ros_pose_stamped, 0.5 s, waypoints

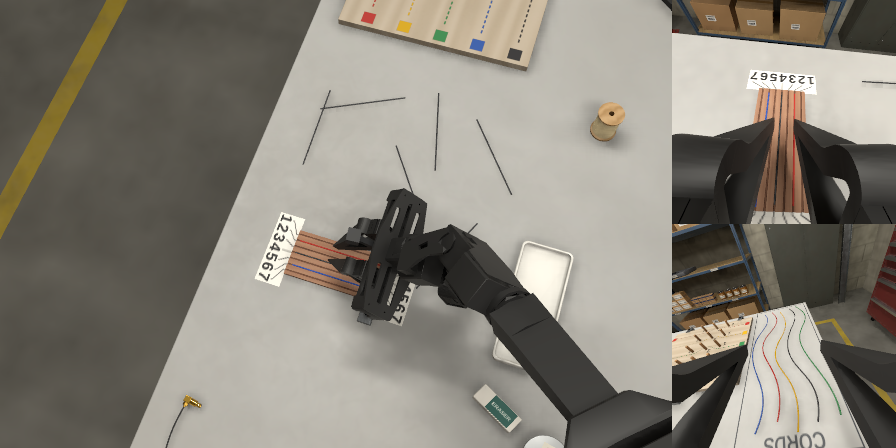R 197 -733 171, 91 -6 -41, -14 -98 -16, 66. L 493 89 41, 68 -8 -73, -8 -100 3, 18. Camera 370 389 941, 14 -35 -93, -97 -24 -6
right_pose: {position: {x: 0.1971, y: -0.7331, z: 0.1711}, orientation: {x: -0.834, y: 0.102, z: -0.542, w: 0.029}}
right_gripper: {position: 0.0660}
left_pose: {position: {x: 0.4934, y: 0.0888, z: 0.0415}, orientation: {x: 0.929, y: -0.033, z: 0.367, w: 0.031}}
left_gripper: {position: 0.0175}

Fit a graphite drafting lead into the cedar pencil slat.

right_pose: {position: {x: 0.1975, y: -0.7330, z: 0.1707}, orientation: {x: -0.833, y: 0.102, z: -0.543, w: 0.028}}
left_pose: {position: {x: 0.4783, y: 0.0674, z: 0.1216}, orientation: {x: 0.909, y: -0.037, z: 0.407, w: 0.084}}
left_gripper: {position: 0.0635}
